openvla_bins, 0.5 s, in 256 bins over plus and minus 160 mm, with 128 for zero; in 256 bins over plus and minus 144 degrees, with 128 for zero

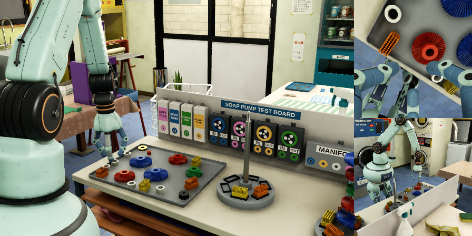R -219 122 1220, 7 95 30, 91 7 -42, 43, tips 0 -30 147, 25 15 147, -25 15 147. Base. Camera 1359, -2 -95 -33

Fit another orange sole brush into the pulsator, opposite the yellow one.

100 141 147 128 134 130 77 128 128 128 128 128 128 128 128 128 128 128 128
